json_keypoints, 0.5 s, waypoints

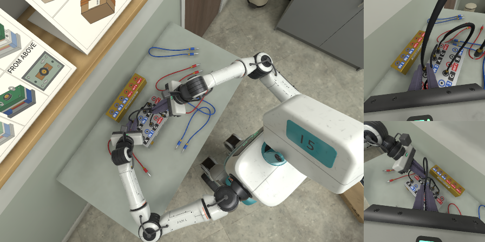R 508 216 276, 35 54 -77, 84 -55 0, 5. L 578 325 144, 54 -42 -73, -62 -78 -1, 13. Base. Camera 255 284 1085, 17 -15 -97, -66 -75 0
{"right": {"points": [466.2, 151.6, 367.8, 497.8, 222.6, 275.5, 518.5, 209.1, 275.5]}, "left": {"points": [512.4, 375.5, 231.3, 567.2, 311.5, 144.2, 587.9, 337.6, 144.4]}, "base": [0.0, 0.0, 0.000]}

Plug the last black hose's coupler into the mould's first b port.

{"right": {"points": [465.9, 151.1, 368.3, 499.6, 220.9, 276.1, 516.3, 210.0, 276.1]}, "left": {"points": [511.1, 375.4, 232.5, 569.8, 316.5, 145.5, 582.5, 332.4, 145.6]}}
